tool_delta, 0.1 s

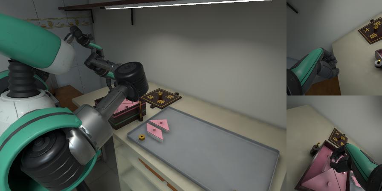R -170 394 832, 0 100 0, 77 0 64, 5, tips 15 36 124, 24 58 125, 6 55 125, -10 42 58, -22 41 52. L -295 284 1040, 1 100 0, -61 1 -79, 18, tips 15 -30 124, 21 -63 125, 4 -63 125, -12 -64 121, -28 -65 109. Base. Camera 529, -1 46 89, 100 3 0

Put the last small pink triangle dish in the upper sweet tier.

R500500502499501500495t501506498i499496499m500497499r500500500l501499501 L500500500t500501500i500500500r500501500l500500500 B500500500
